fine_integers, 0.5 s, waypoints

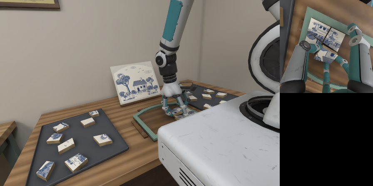R 430 -61 37, -10 -16 -98, 50 85 -18, 52, tips 0 -34 147, 89 -29 146, 21 28 147, -20 27 147, -89 -29 145. Base. Camera -8 317 341, 86 -38 -34, -43 -90 -9
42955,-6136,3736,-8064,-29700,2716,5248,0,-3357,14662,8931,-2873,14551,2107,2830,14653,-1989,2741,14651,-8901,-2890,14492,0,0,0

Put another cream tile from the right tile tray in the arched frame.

42346,-6646,3097,-8064,-29718,2716,3750,0,-2676,14445,8924,-2862,14558,1695,2250,14455,-1489,2341,14451,-8867,-2875,14508,-10,-16,1
